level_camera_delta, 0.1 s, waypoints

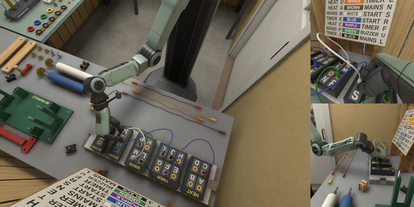R -146 762 172, 49 85 -19, -31 -3 -95, 0, tips 20 43 149, 21 68 151, 8 54 77, -14 52 68. Base. Camera 852, 2 91 41, 100 -2 0

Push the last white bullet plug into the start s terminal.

R500511500501500500500t504534485i507466484m500500500r500499501 B500500500
